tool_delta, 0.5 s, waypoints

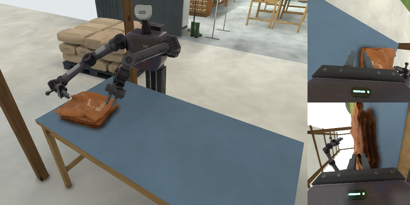R -668 886 1378, 76 11 -64, -8 99 8, 16. L -271 733 1047, -44 88 -16, -87 -37 33, 25. Base. Camera 962, -1 57 82, 100 1 0

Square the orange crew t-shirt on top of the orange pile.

R495496459493505500500 L500500500 B500500500
